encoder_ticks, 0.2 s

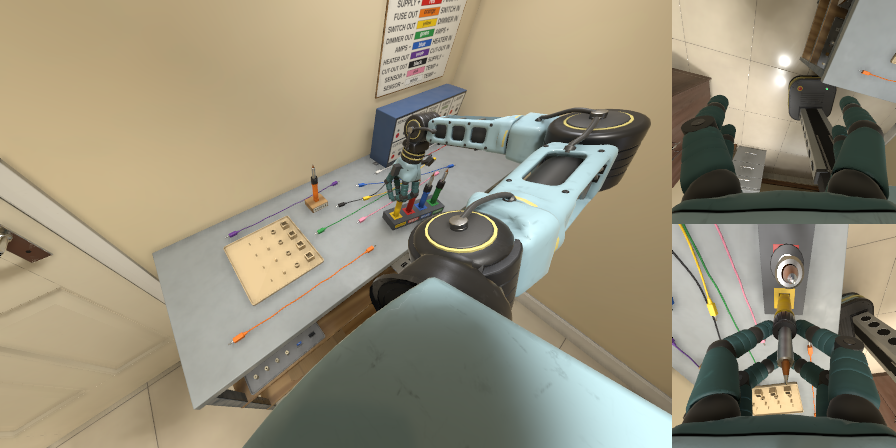R joints 66 113 -85 95 -76 71 5, 276 -598 133, 4 9 -100, -90 43 0, 17, tips 18 -16 130, 19 17 131, -19 5 127, -19 -5 127. L joints 136 67 -115 118 -67 98 -41, 391 269 328, 0 0 -100, 0 -100 0, 112, tips 19 66 131, 19 -66 131, -19 -66 131, -19 66 131. Torso joints 723. Base. Head -52 50. Camera 100 -62 619, 40 -51 -76, -78 -62 0
2799,3328,1077,3132,1180,2858,2109,17,18,-16,130,19,17,131,-19,5,127,-19,-5,127,3590,2805,739,3385,1288,3158,1577,112,19,66,131,19,-66,131,-19,-66,131,-19,66,131,723,0,0,2048,1461,2611

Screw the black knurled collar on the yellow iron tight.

2780,3335,1088,3138,1175,2817,2489,2,18,2,122,19,-12,116,-19,-12,117,-19,12,117,3591,2805,739,3384,1288,3159,1577,112,19,66,131,19,-66,131,-19,-66,131,-19,66,131,722,0,0,2048,1462,2612
